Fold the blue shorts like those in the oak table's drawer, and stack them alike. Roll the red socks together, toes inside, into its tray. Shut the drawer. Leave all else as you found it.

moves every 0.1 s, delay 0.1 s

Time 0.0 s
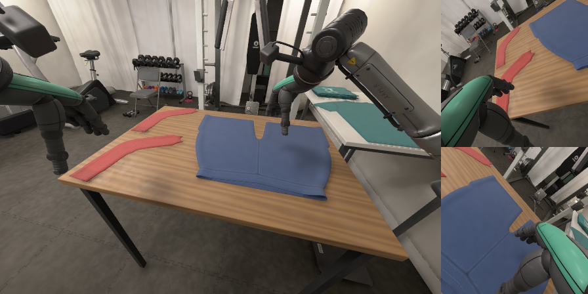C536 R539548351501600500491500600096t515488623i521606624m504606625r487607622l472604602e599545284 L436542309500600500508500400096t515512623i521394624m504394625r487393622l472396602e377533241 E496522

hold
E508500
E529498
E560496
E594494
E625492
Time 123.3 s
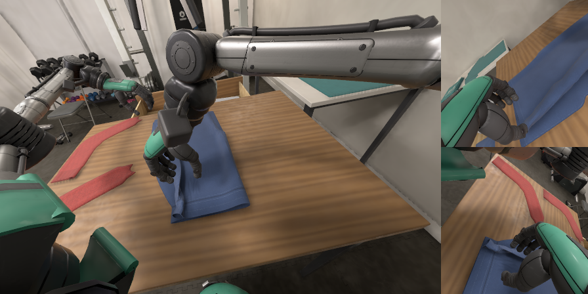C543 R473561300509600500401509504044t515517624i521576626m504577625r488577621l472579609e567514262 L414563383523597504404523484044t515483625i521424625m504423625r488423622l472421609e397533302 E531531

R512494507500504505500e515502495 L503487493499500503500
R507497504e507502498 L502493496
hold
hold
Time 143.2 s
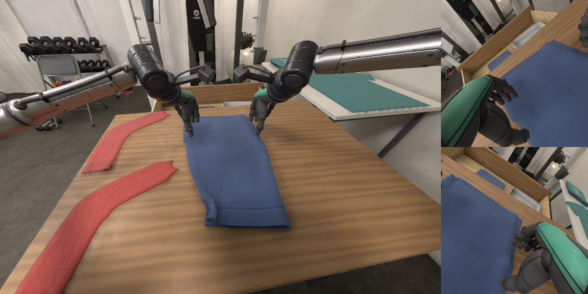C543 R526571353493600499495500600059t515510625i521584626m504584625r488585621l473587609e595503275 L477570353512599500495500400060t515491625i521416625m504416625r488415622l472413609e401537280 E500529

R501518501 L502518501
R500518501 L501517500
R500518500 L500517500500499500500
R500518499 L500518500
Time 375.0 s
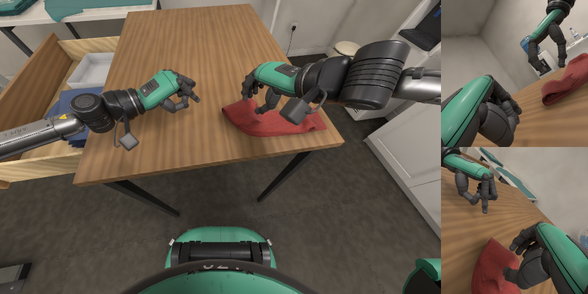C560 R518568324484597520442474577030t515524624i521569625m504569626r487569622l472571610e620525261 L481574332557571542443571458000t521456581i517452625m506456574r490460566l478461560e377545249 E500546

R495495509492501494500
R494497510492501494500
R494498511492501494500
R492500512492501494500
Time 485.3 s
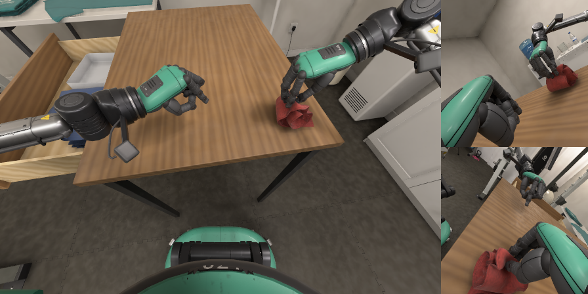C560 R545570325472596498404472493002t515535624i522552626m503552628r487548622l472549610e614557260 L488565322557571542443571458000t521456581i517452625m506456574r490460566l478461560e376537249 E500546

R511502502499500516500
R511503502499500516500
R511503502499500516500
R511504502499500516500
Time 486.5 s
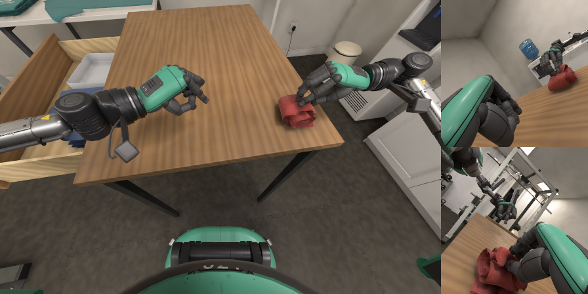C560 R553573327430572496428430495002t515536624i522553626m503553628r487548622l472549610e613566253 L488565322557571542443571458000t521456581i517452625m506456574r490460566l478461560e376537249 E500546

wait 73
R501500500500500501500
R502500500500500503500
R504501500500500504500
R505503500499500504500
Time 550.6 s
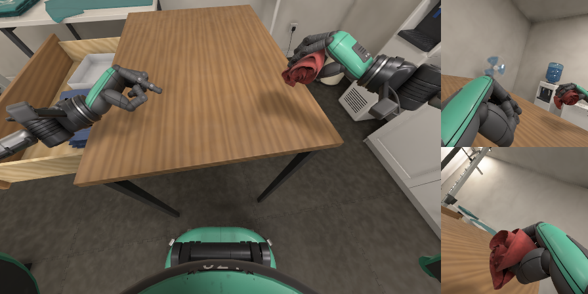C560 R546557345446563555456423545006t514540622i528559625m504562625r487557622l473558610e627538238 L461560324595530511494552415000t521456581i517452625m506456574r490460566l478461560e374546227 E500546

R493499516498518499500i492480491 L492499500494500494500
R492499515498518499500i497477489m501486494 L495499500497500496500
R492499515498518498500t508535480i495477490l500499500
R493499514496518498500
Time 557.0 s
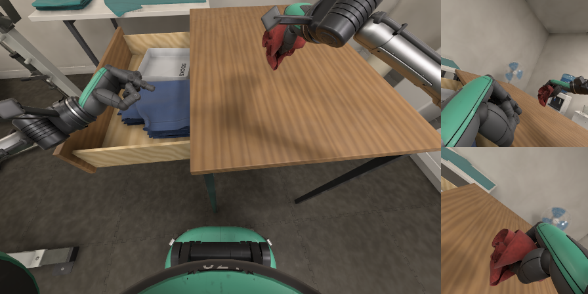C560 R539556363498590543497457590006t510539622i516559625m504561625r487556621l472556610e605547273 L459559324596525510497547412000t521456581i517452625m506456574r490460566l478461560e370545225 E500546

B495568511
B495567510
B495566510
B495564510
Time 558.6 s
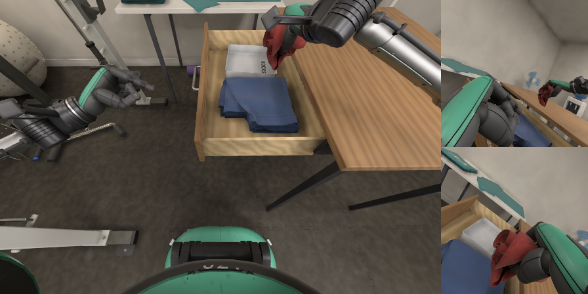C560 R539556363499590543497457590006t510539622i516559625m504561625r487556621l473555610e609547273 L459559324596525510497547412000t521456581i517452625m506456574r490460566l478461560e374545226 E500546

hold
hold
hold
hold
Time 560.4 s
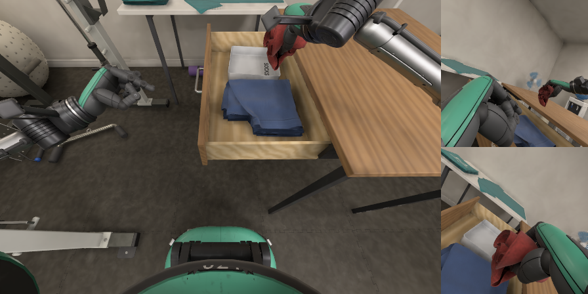C560 R539556363498590543497457590006t510539622i516559625m504561625r487556621l473555610e609547272 L459559324596525510497547412000t521456581i517452625m506456574r490460566l478461560e373545226 E500546

B511499501
B511499501
B511499501
B510499501
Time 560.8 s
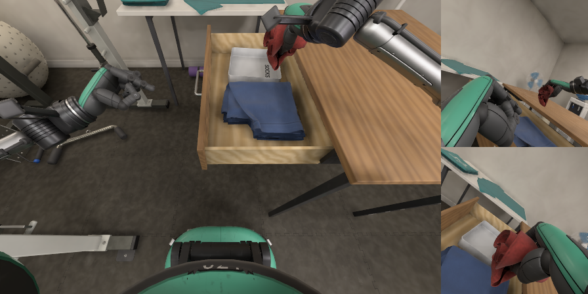C560 R539556363498590543497457590006t510539622i516559625m504561625r487556621l473555610e609547273 L459559324596525510497547412000t521456581i517452625m506456574r490460566l478461560e373545226 E500546

B509499501
B508500501
B507500500
B505500500
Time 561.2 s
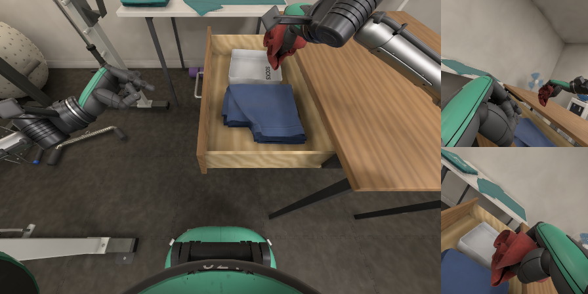C560 R539556363498590543497457590006t510539622i516559625m504561625r487556621l473555610e609547272 L459559324596525510497547412000t521456581i517452625m506456574r490460566l478461560e373545226 E500546

B504499500
hold
hold
B501500501
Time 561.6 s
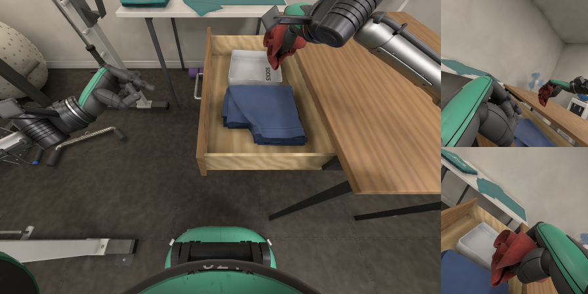C560 R539556363498590543497457590006t510539622i516559625m504561625r487556621l473555610e608547273 L459559324596525510497547412000t521456581i517452625m506456574r490460566l478461560e373545226 E500546

B503500501
B505500501
B507499500
B509499500
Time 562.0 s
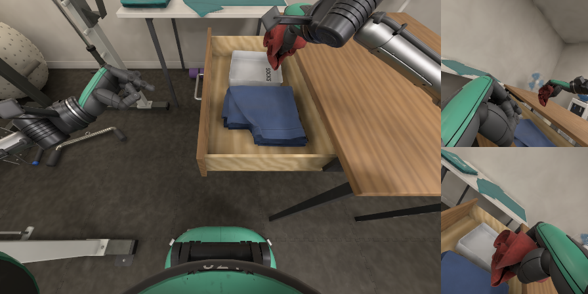C560 R539556363498590543497457590006t510539622i516559625m504561625r487556621l473555610e609547273 L459559324596525510497547412000t521456581i517452625m506456574r490460566l478461560e374545226 E500546

B510499501
B510499501
B510499501
B510499501
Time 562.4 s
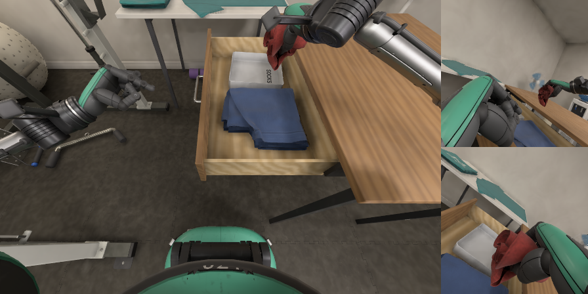C560 R539556363498590543497457590006t510539622i516559625m504561625r487556621l473555610e609547272 L459559324596525510497547412000t521456581i517452625m506456574r490460566l478461560e373545226 E500546

B511499501
B511499501
B510499501
B509499501
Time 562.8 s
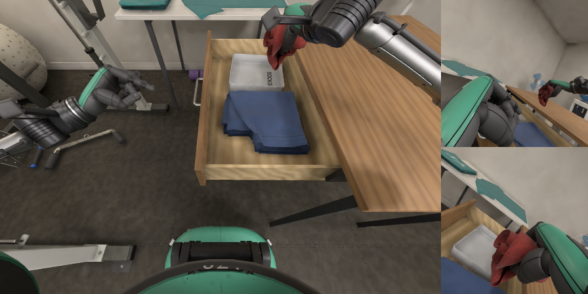C560 R539556363498590543497457590006t510539622i516559625m504561625r487556621l473555610e609547272 L459560324596525510497547412000t521456581i517452625m506456574r490460566l478461560e373545225 E500546

B508499500
B506500500
B505500500
hold
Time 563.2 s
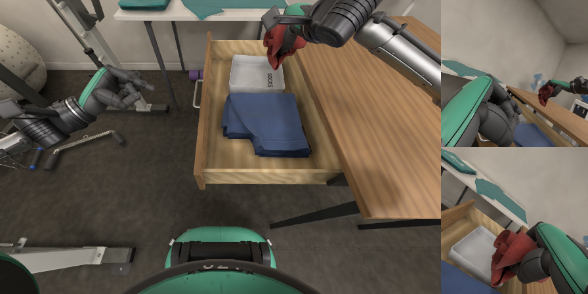C560 R539556363498590543497457590006t510539622i516559625m504561625r487556621l473555610e609547273 L459559324596525510497547412000t521456581i517452625m506456574r490460566l478461560e373545226 E500546

hold
B501500501
B503500501
B504499501
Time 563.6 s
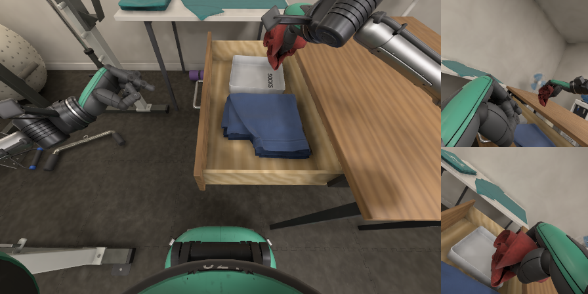C560 R539556363498590543497457590006t510539622i516559625m504561625r487556621l473555610e609548273 L459559324596525510497547412000t521456581i517452625m506456574r490460566l478461560e373545226 E500546

B506499500
B507499500
B509500500
B510499501
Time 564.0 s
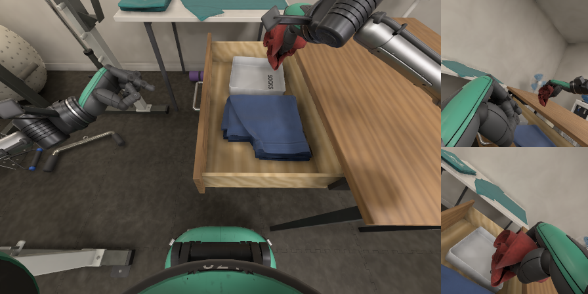C560 R539556363498590543497457590006t510539622i516559625m504561625r487556621l473555610e608547273 L459559324596525510497547412000t521456581i517452625m506456574r490460566l478461560e373545226 E500546

B511499501
B511499501
B510499501
B510499501
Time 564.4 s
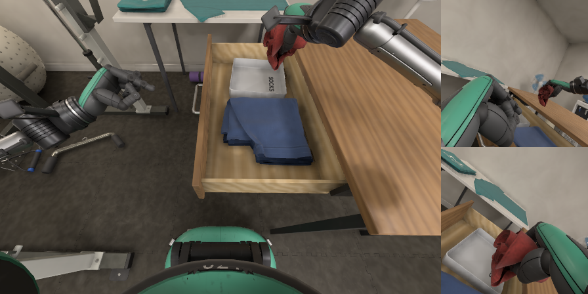C560 R539556363498590543497457590006t510539622i516559625m504561625r487556621l473555610e609547273 L459559324596525510497547412000t521456581i517452625m506456574r490460566l478461560e373545226 E500546

B509499501
B509499501
B507499501
B506500501
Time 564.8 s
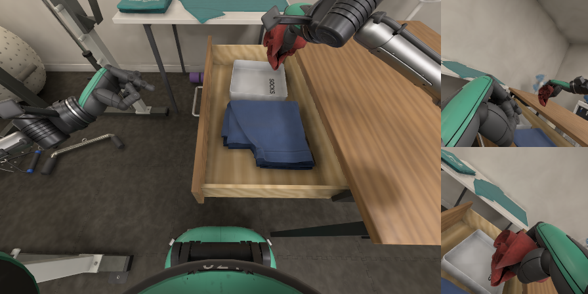C560 R539556363498590543497457590006t511539622i516559625m504561625r487556621l473555610e609547273 L459559324596525510497547412000t521456581i517452625m506456574r490460566l478461560e373545226 E500546

B504500500
hold
hold
hold
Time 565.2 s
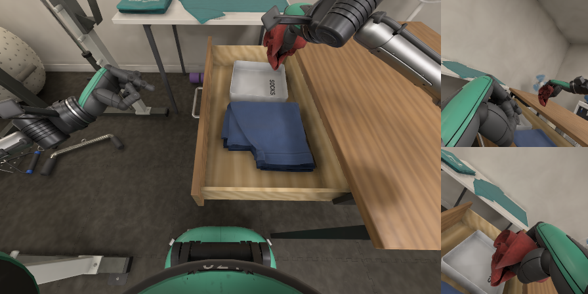C560 R539556363498590543497457590006t511539622i516559625m504561625r487556621l473555610e609547273 L459559324596525510497547412000t521456581i517452625m506456574r490460566l478461560e373545226 E500546

hold
hold
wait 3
R500500500
R500503505
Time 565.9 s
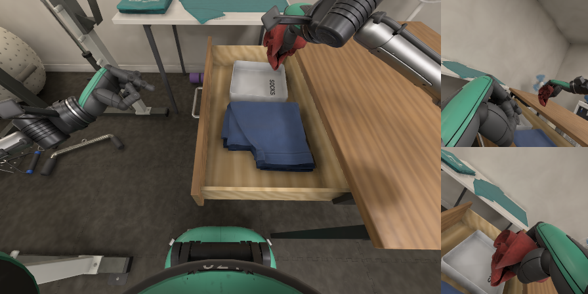C560 R539556363498590543497457590006t511539622i516559625m504561625r487556621l473555610e609547273 L459559324596525510497547412000t521456581i517452625m506456574r490460566l478461560e373545226 E500546

R499506511499500500500
R498511518498500500500
R498515523497500500500
R498519527497501500500
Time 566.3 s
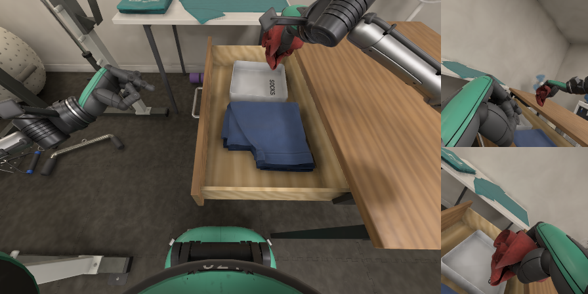C560 R538561370499591540497460591006t511539622i516559625m504561625r487556621l473555610e605549276 L459559324596525510497547412000t521456581i517452625m506456574r490460566l478461560e373545226 E500546

R498520527497501500500
R498522526498500500500
R499523525498500500500
R499524524498500500500
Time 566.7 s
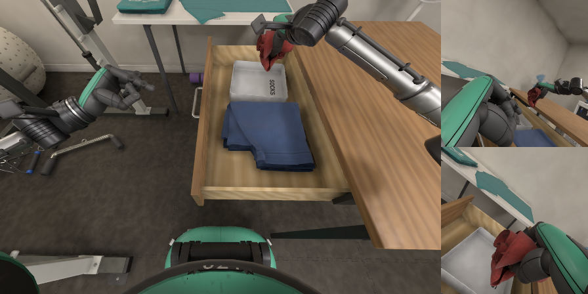C560 R537569379499593537497463593006t511539622i516559625m504561625r487556621l473555610e599552280 L459559324596525510497547412000t521456581i517452625m506456574r490460566l478461560e373545226 E500546

R499524523497501500500e485502510
R499525521496501500500
R499525520496500500500
R499528518495500500500
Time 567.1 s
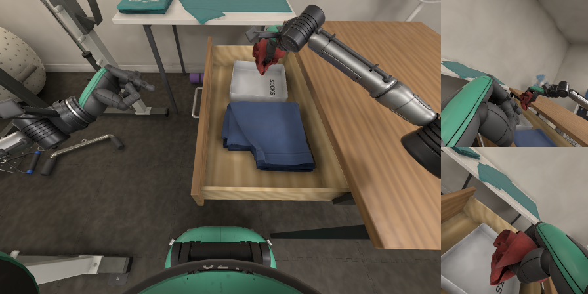C560 R537579388499595532497468595006t511539623i516559625m504561625r487556621l473555610e592553285 L459560324596525510497547412000t521456581i517452625m506456574r490460566l478461560e373545226 E500546

R500529517495500500500
R500528516496500500500
R500527514496500500500
R500522510496501500500
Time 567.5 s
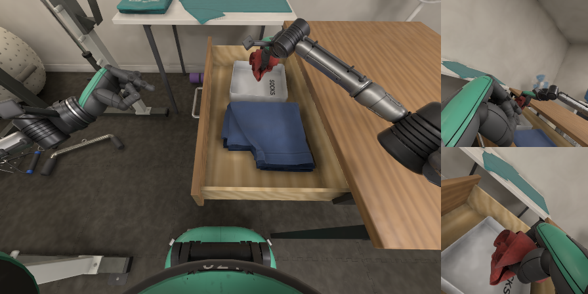C560 R537591395499597526497474597006t511539623i516559625m504561625r487556621l473555610e585555288 L459560324596525510497547412000t521456581i517452625m506456574r490460566l478461560e373545226 E500546

R500516507
hold
R500502501500500500500
hold
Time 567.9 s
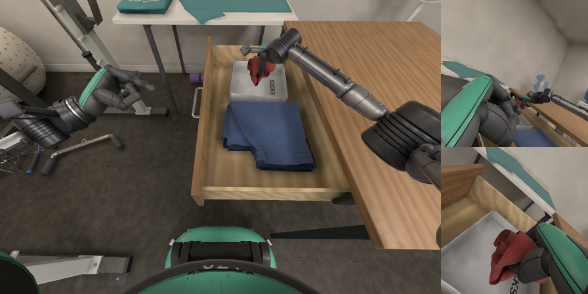C560 R536597398499597523497477597005t511539623i516559625m504560625r487555621l473555610e581555289 L459560324596525510497547412000t521456581i517452625m506456574r490460566l478461560e373545226 E500546

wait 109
R500503501
R500508503499500500500
R500513504
R500515506
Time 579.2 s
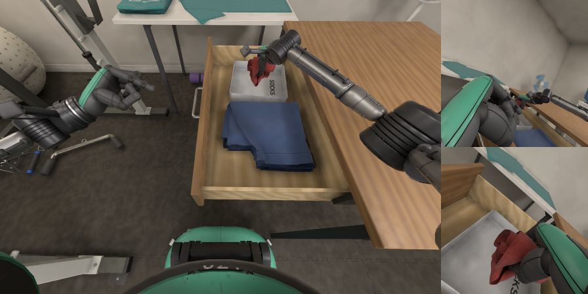C560 R537599399500598522497478597005t511539623i516559625m504560625r487555621l473555610e580556289 L459560324596525510497547412000t521456581i517452625m506456574r490460566l478461560e373545226 E500546

R500516507
R501516508499500500500
R500517507
R500516508
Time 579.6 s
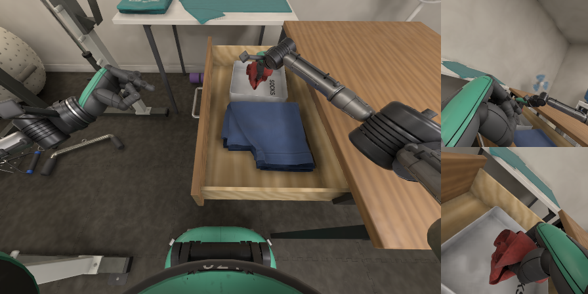C560 R537607402499598521497479598005t511539623i516559625m504560625r487555621l473555610e575557291 L459559324596525510497547412000t521456581i517452625m506456574r490460566l478461560e373545226 E500546

R500517508499501500500
R500516509
R500516509
R500514509500500500500i503478490
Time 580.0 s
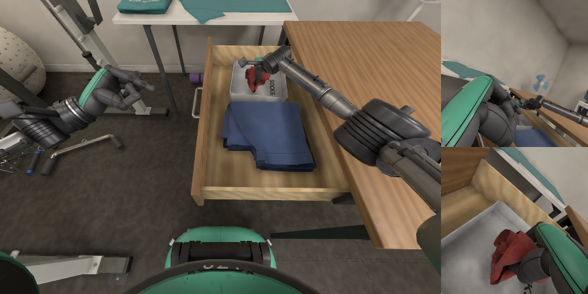C560 R536613405499598520497480598005t511539623i516559625m504560625r487555621l473555610e566557293 L459560324596525510497547412000t521456581i517452625m506456574r490460566l478461560e373545226 E500546

R500511508
R500508506499500500500
Rm500487495
R500501501i495479491
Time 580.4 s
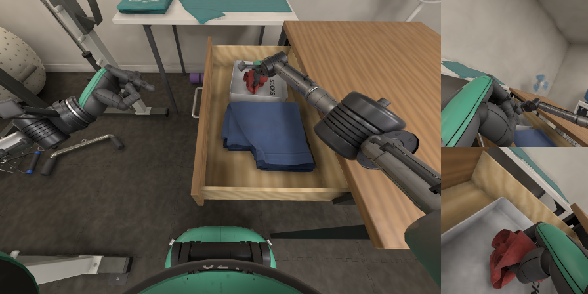C560 R536618408499598519497481598005t514539623i525557625m504561625r487555621l473555610e557554295 L459560324596525510497547412000t521456581i517452625m506456574r490460566l478461560e374545226 E500546

hold
Rm501486494
Rt508538479i497478490
Rl500499500
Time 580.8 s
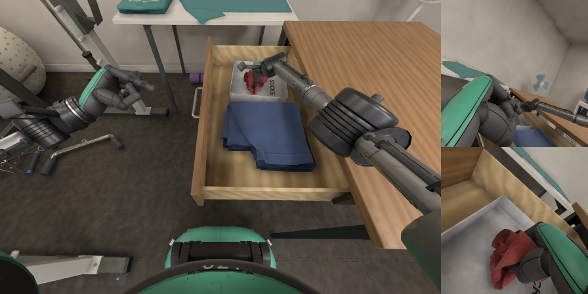C560 R536618408499598519497481598005t513539623i522558625m503560626r487555621l473555610e556554295 L459560324596525510497547412000t521456581i517452625m506456574r490460566l478461560e373545226 E500546

hold
Ri502477490
hold
Rt509538478
